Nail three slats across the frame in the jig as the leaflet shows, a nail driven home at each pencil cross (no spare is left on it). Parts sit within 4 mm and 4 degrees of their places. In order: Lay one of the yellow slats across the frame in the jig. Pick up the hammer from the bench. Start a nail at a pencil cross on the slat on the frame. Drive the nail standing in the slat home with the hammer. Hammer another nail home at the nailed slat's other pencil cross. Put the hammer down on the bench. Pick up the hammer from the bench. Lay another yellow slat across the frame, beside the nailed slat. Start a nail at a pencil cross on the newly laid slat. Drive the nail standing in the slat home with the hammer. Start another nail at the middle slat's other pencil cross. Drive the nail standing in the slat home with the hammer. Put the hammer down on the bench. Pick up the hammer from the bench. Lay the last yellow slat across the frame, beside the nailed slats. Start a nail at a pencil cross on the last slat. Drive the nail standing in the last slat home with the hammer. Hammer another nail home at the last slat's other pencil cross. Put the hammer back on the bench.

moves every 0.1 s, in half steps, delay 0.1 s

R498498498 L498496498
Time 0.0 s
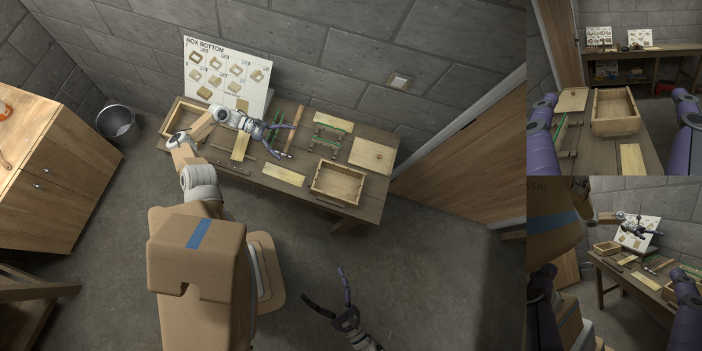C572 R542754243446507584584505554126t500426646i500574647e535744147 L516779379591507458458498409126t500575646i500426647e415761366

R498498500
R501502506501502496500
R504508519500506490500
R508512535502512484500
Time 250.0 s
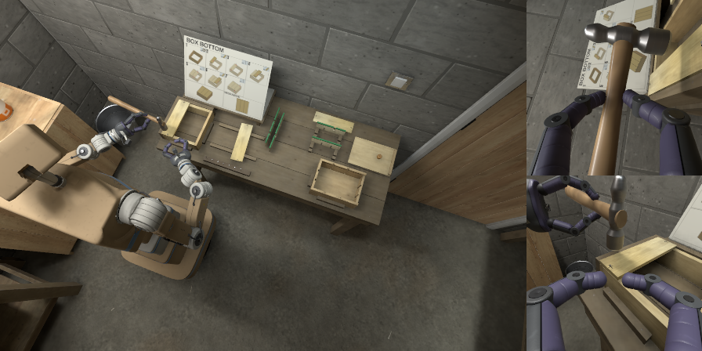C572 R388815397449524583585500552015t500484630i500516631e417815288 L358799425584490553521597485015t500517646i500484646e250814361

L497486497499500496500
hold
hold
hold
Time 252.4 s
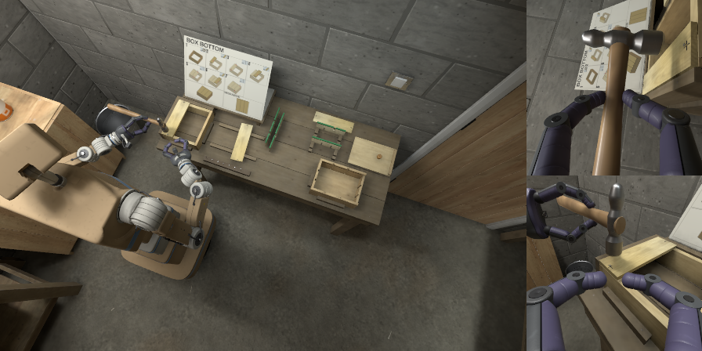C572 R388815397449524583585500552015t500484630i500516631e417815287 L357815419585495553512599490015t500515645i500483646e248814355

L499334541486500462500
L498446508497500487500
L499616467510500527500
L498698446518500547500
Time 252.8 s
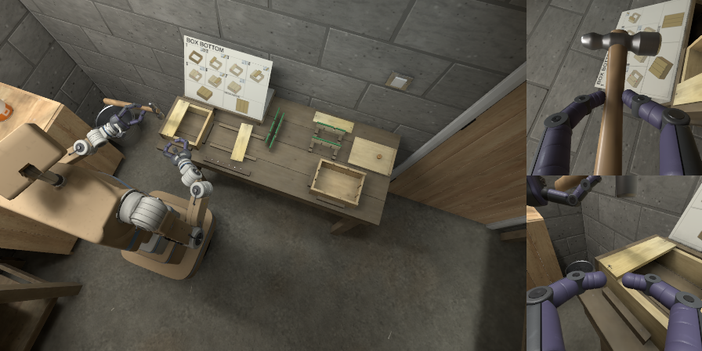C572 R388815397449524583585500552015t500484630i500516631e417815288 L357792425583484553529594484015t500516645i500484646e250814360

L497540485504500509500
L499332539486500462500
L499332541486500462500
L498452508496502489500
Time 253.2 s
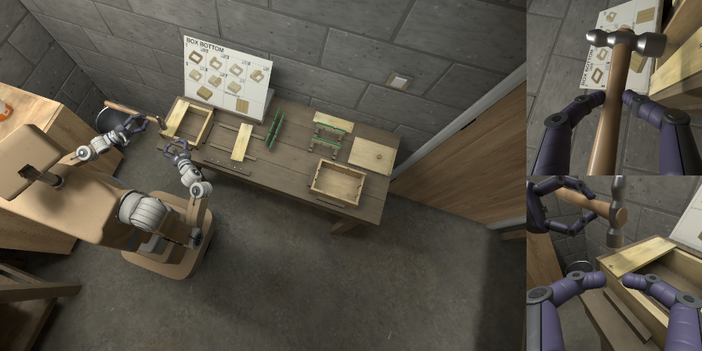C572 R388815397449524583585500552015t500484630i500516631e417815288 L357799423584487553523596486015t500516645i500484646e250814358

L499616467510500527500e482500479
L500698447516500545500
L497544485504500509500
L497336538488500462500
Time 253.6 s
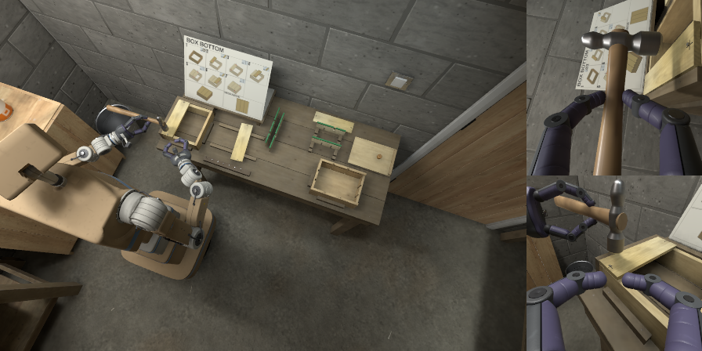C572 R388815397449524583585500552015t500484630i500516631e417815287 L357814420585495553512599490016t500516645i500483647e248814356

L499330541488500462500
L499430514
L498486498499500496500
L497494495
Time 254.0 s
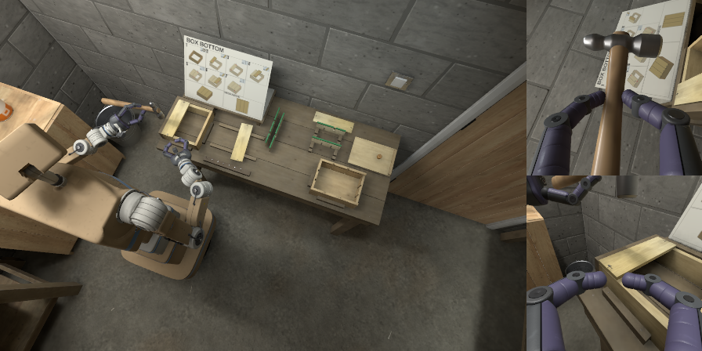C572 R388815397449524583585500552015t500484630i500516631e417815288 L357791426583483553529594484015t500516645i500484646e251814361

hold
hold
L496498491510498494500
L492500482518496492500
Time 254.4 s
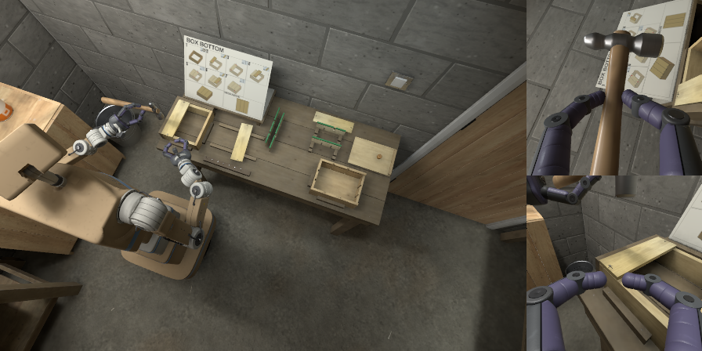C572 R388815397449524583585500552015t500484630i500516631e417815287 L357791425583483553530594484015t500516645i500484646e251814360

L491498484514496493500
L496518489506498501500
L505624468507500530500
L507698450509500549500
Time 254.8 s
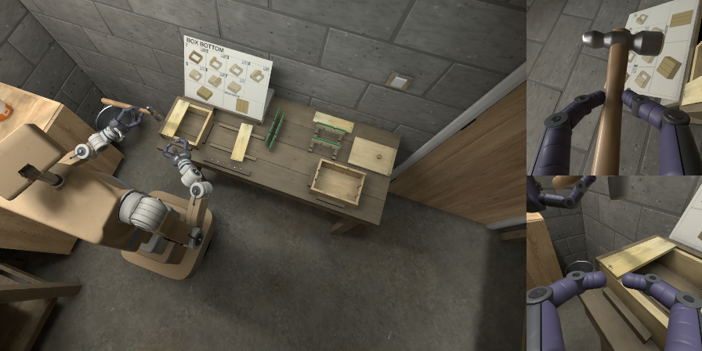C572 R388815397449524583585500552015t500484630i500516631e417815287 L355793422581476553532594493015t500516645i500484646e250815356

L501536488502500509500
L496336536492502461500e510496535
L493330539492502461500
L496452509496500489500
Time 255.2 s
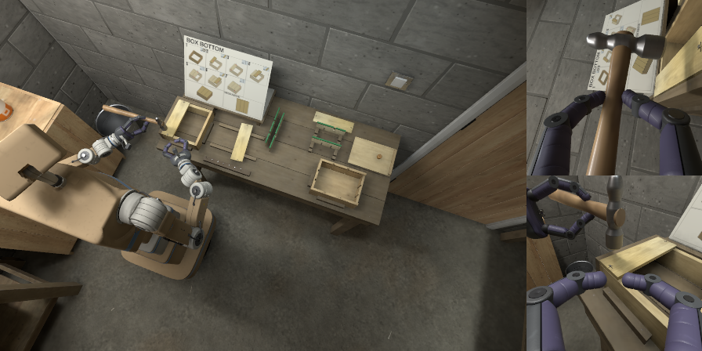C572 R388815397449524583585500552015t500484630i500516631e417815288 L356799421583480553527596495015t500516645i500484647e249814356

L503616468506500528500
L506696446512500548500
L499544485502500509500
L493336537491500459500
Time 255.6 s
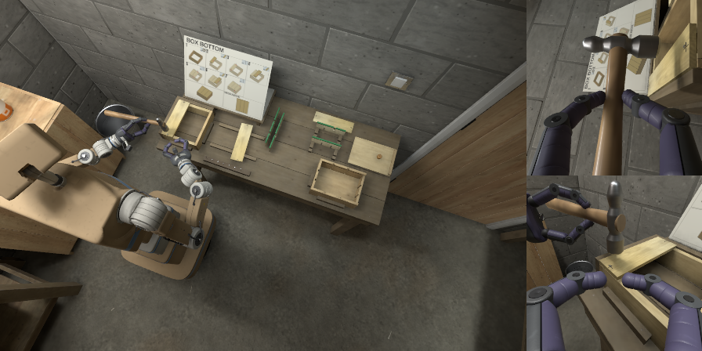C572 R388815397449524583585500552015t500484630i500516631e417815287 L357815417585490552514599497015t500515645i500483647e248814353

L493332539492500461500
L496450509498500489500
L503618468506500528500e483500484
L506698446512500548500
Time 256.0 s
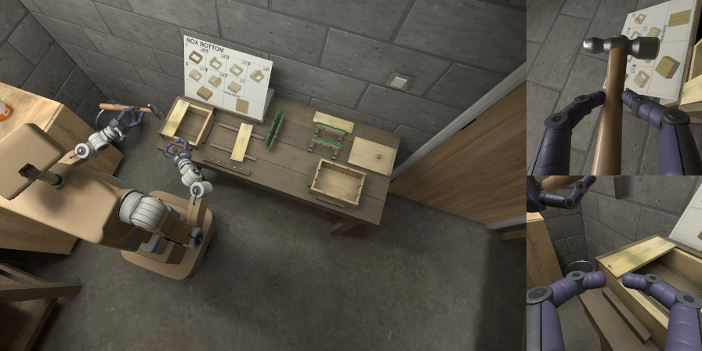C572 R388815397449524583585500552015t500484630i500516631e417815287 L356793423582477553531595493015t500516645i500484646e250814356

L499542485502500509500
L493334537490500461500
L495332540492500461500
L496450509499500487500
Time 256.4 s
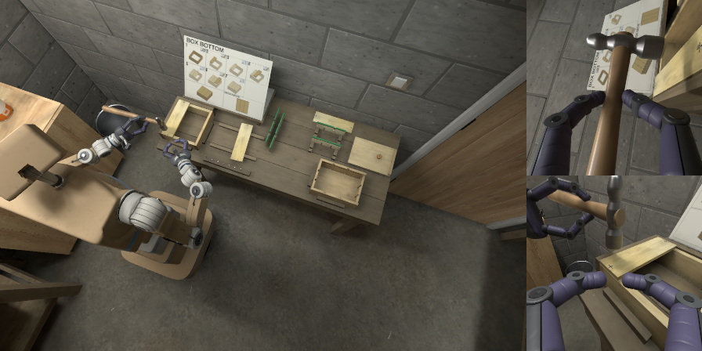C572 R388815397449524583585500552015t500484630i500516631e417815288 L356799421583481553526596494015t500516645i500484647e249815355

L503616470506500526500
L506698446512500548500
L499540485502500509500
L493334539492500461500e510496537
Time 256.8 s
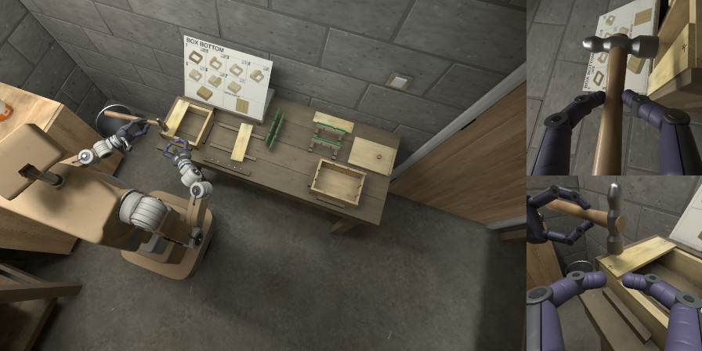C572 R388815397449524583585500552015t500484630i500516631e417815287 L357815417584489552514599497015t500515645i500483647e249815352

L493326541492502461500e511496542
L496446509497502487500e503498513
L503616468506500526500e489502477
L506696446512500548500e488502464
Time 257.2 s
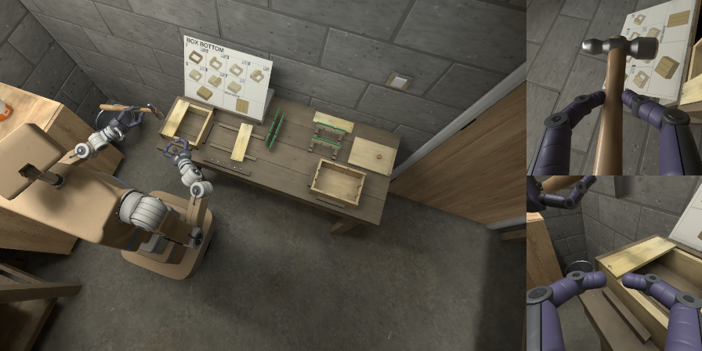C572 R388815397449524583585500552015t500484630i500516631e417815288 L356793423582477553531595492015t500516645i500484646e250814357

L499542485502500509500e498502491
L493336537493500459500e514500530
L495330540492500461500
L495428513
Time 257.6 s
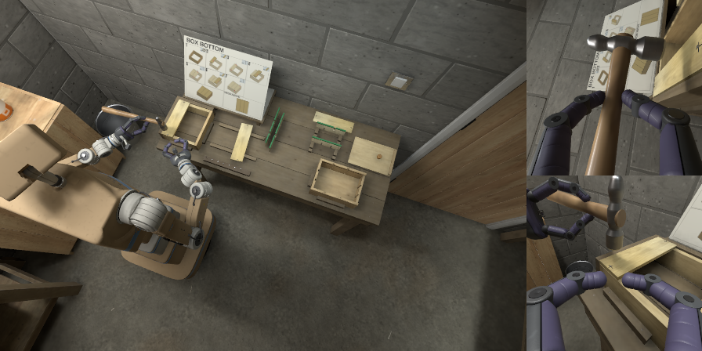C572 R388815397449524583585500552015t500484630i500516631e417815288 L356800421583480553527596495015t500516645i500484647e249815356

L496486499499500496500
L498492498501500496500
hold
hold
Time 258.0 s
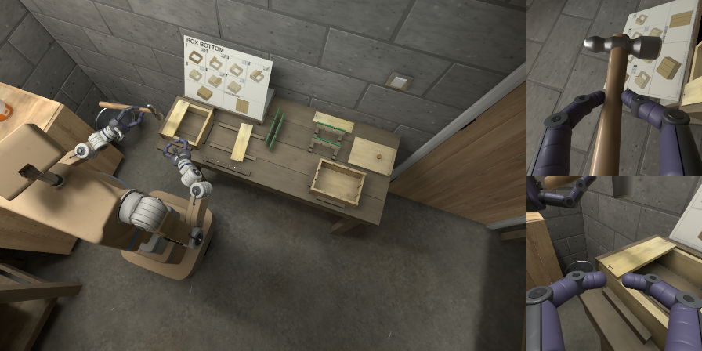C572 R388815397449524583585500552015t500484630i500516631e417815287 L356791423581475553533594493015t500516645i500484647e250814357

hold
L498496498
L497496493502500498500
L494498488507498497500
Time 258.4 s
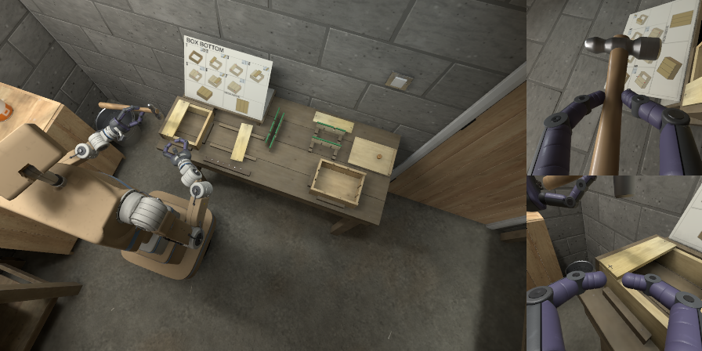C572 R388815397449524583585500552015t500484630i500516631e417815288 L356791423581475553533594493015t500516645i500484647e250814357

L492496488509498498500
L496496491
L505566479502500517500
L513690452503500548500
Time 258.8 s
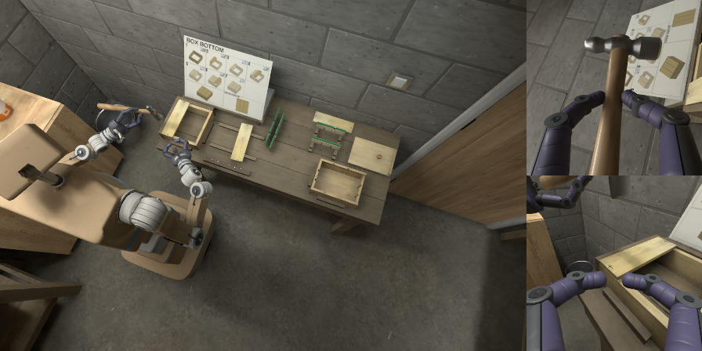C572 R388815397449524583585500552015t500484630i500516631e417815287 L355791421581472552534594497015t500516645i500484646e249815356

L506638464505500534500
L494414517499500479500
L490314545494500455500
L490376526497502470500t500473486i500540475
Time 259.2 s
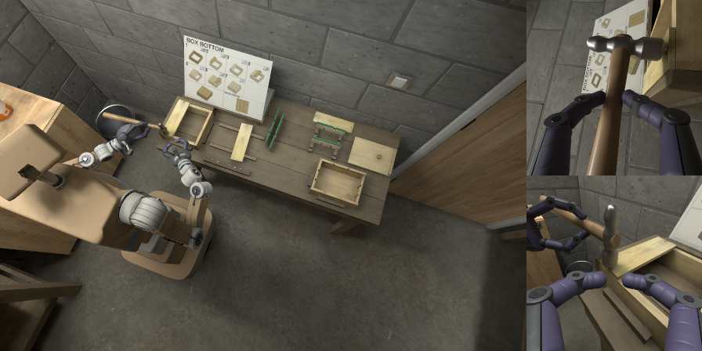C572 R388815397449524583585500552015t500484630i500516631e417815288 L356807418583482552521598499016t500516645i500483647e248815353

L501536488502500509500
L511684451506500545500
L507636463
L494420515499500479500e502498519
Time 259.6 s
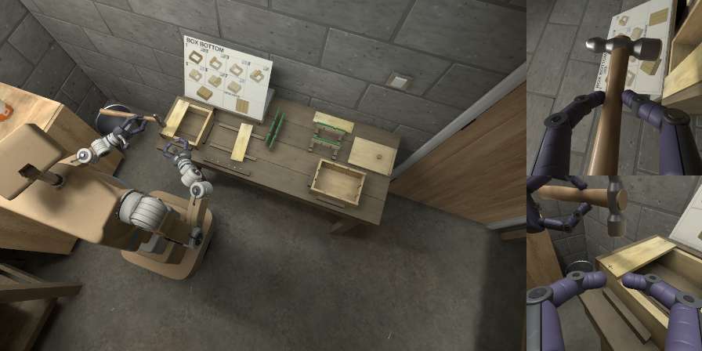C572 R388815397449524583585500552015t500484630i500516631e417815287 L356810417584485552518598499015t500516645i500484646e248815352

L489314547496500454500e512496538
L490376526497500470500e509498523
L499534487500500508500t500471485i500537477
L512686449506500546500
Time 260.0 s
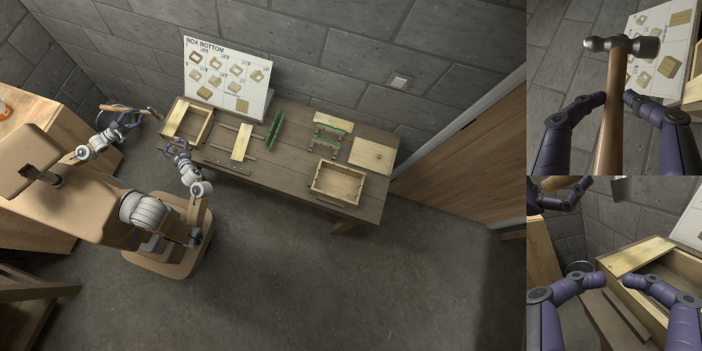C572 R388815397449524583585500552015t500484630i500516631e417815288 L355791421581473552533594497015t500517646i500485646e249814356

L507636463505500534500
L494412519499500477500
L490314545496500454500
L492380525497502470500
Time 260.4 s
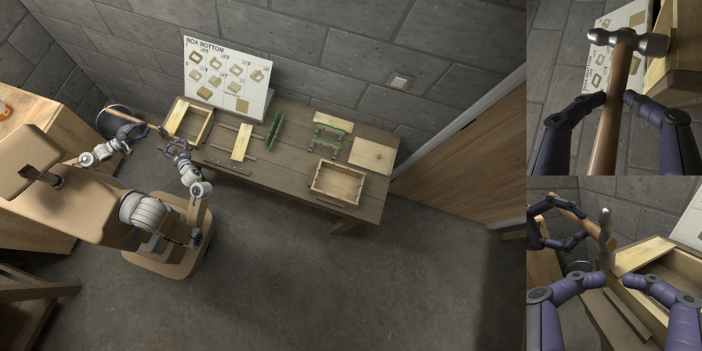C572 R388815396449524583585500552015t500484630i500516631e417815288 L356806418583482552522598499016t500517646i500484646e248815353

L501536488500500508500
L509686453506498546500
L507636463505500534500
L494416517499500479500
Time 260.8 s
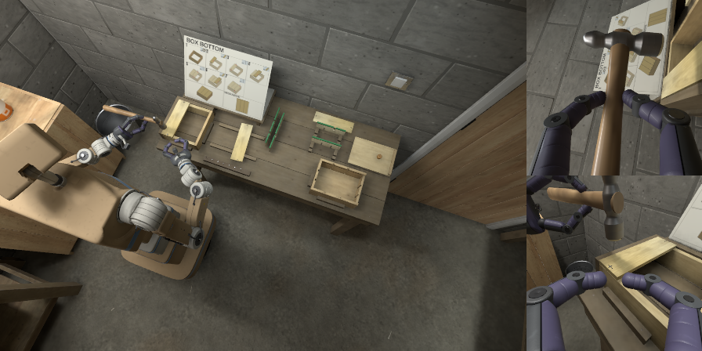C572 R388815397449524583585500552015t500484630i500516631e417815287 L356811417584486552517598499015t500517646i500485646e248815352

L490314545494500454500e510498537
L490382524497502470500e506498528
L495466503
hold
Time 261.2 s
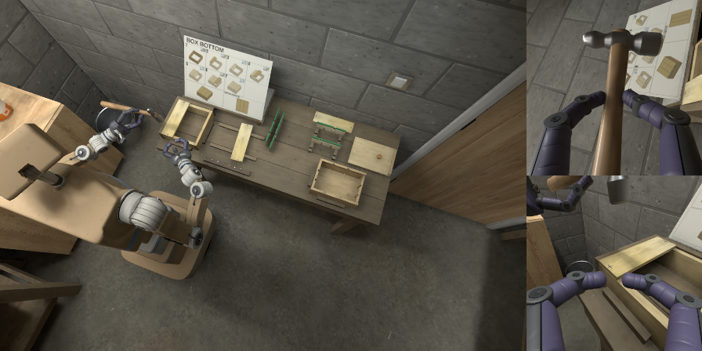C572 R388815397449524583585500552015t500484630i500516631e417815288 L355792421581473552533594497015t500517646i500484646e249814356

hold
hold
hold
hold
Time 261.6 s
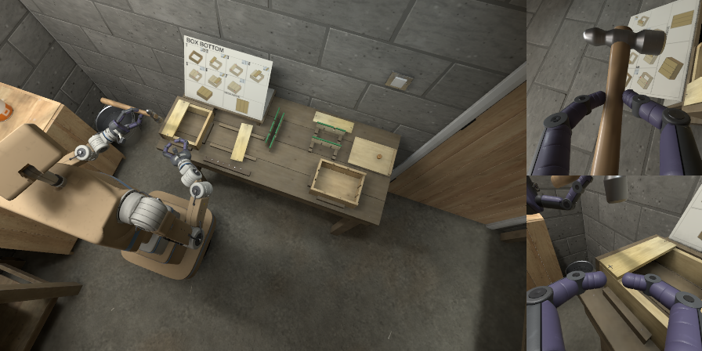C572 R388815397449524583585500552015t500484630i500516631e417815288 L355791421581473552534594497015t500517646i500484646e249814356

L500494508492502500500
L502492517484502500500
L501492513487502501500
L500516498497500505500
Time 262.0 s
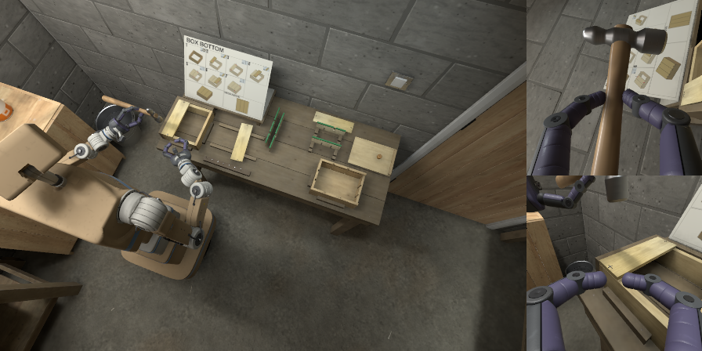C572 R388815397449524583585500552015t500484630i500516631e417815288 L355791423582477553533594491015t500517646i500484646e250814357

L505626468505500530500
L508698446510500547500
L499536485502500509500
L493334537490500461500
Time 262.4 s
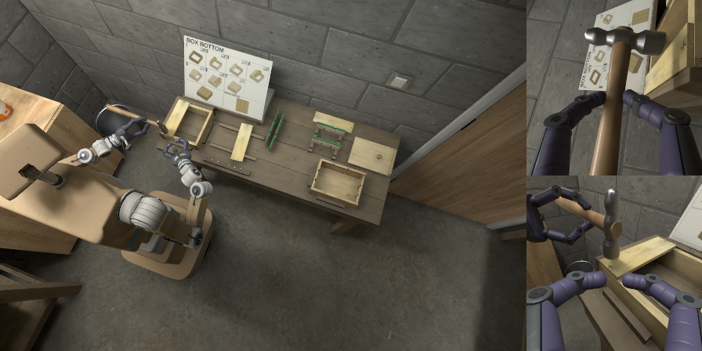C572 R388815397449524583585500552015t500484630i500516631e417815287 L356815418585492553514599493016t500516645i500484646e248815353

L493332541492502461500
L496456507498502489500
L503616468506500528500e484500480
L506696446512498548500e485500468
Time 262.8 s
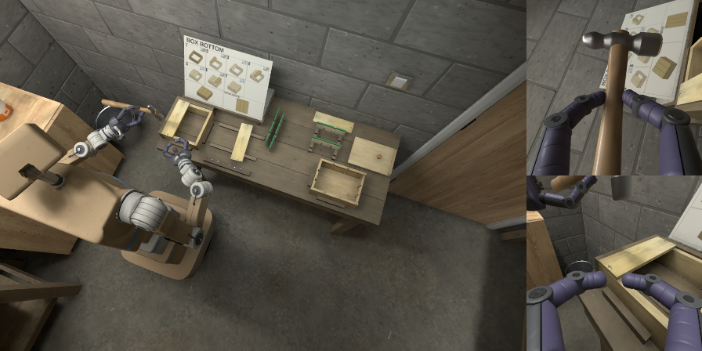C572 R388815397449524583585500552015t500484630i500516631e417815288 L356793423583480553531595489015t500516646i500484646e250814357

L499538487502500509500e497500493
L493334539490500461500e513498532
L493330541492500461500e515498534
L496454507499500487500
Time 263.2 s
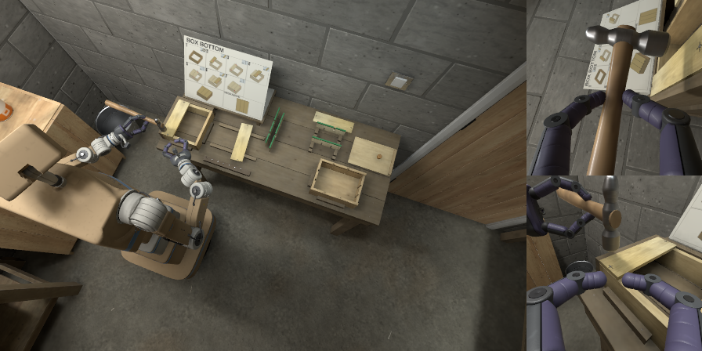C572 R388815397449524583585500552015t500484630i500516631e417815288 L356799422583483553526596490015t500516646i500484646e249814356

L503616468506500526500
L506696446510500547500
L499538485502500509500
L495334540490500461500
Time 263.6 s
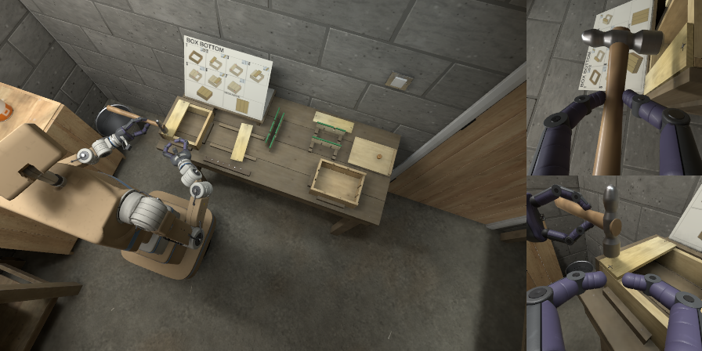C572 R388815397449524583585500552015t500484630i500516631e417815287 L356815418585492553513599493016t500515645i500483646e248814353

L495330542492500461500
L495430511498500483500
hold
L498492498
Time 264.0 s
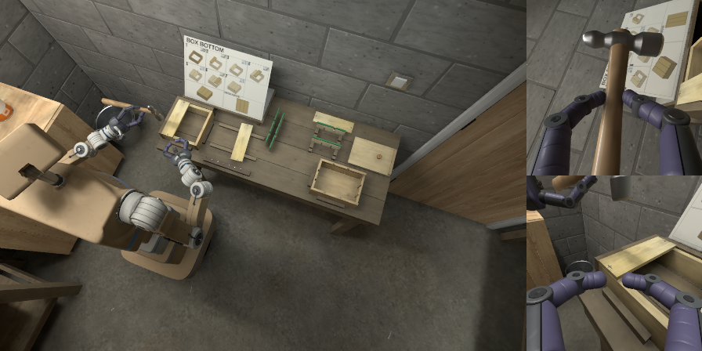C572 R388815397449524583585500552015t500484630i500516631e417815287 L355791424582478553532594489015t500516646i500484646e250814357

hold
hold
R539496480500506500500i500499500
R581496459502510500500
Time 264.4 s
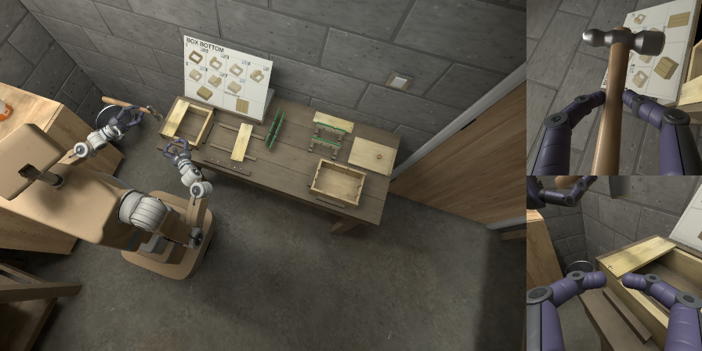C572 R388815397449524583585500552015t500484630i500516631e417815287 L355791424582478553532594489015t500516646i500484646e250814357

R598496449504512501500
R598494451505514503500
R595494454503514503500
R595496454504514501500
